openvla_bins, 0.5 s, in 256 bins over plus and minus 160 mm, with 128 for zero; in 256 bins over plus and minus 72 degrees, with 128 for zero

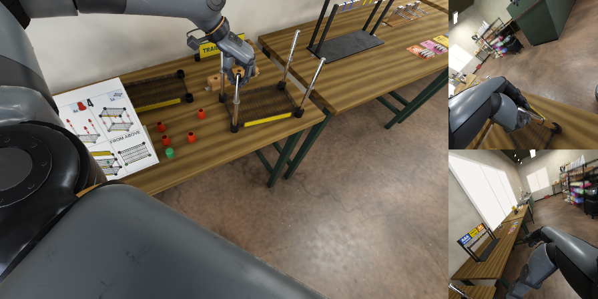R 500 9 269, -26 -40 88, 95 -26 16, 96, tips 17 -13 122, 29 106 123, 6 107 125, -18 107 121. L 41 -204 603, 0 51 86, -99 -12 7, 6, tips 17 -34 123, 24 -55 124, 6 -57 124, -14 -43 57. Base. Camera 643, 0 -53 -85

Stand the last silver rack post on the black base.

128 128 128 128 128 128 255 128 128 128 128 128 128 128 128 128 128 128 128 126 128 128 129 180 216 0 128 128 128 128 128 128 128 128 128 128 128 128 128 128 128
